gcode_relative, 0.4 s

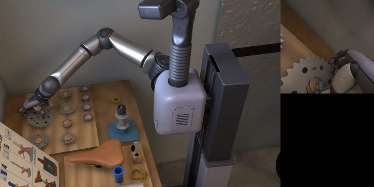R 629 -207 34, 8 -2 -100, 99 -7 8, 30, tips 13 10 91, 13 69 91, 5 37 62, -8 34 56. Base. Camera 275 852 1044, -8 -75 -65, -99 11 -1

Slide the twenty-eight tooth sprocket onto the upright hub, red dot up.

G91 G1 X-3.7 Y0.9 Z25.0 A0.4 B-0.8 C0.0 S29.9
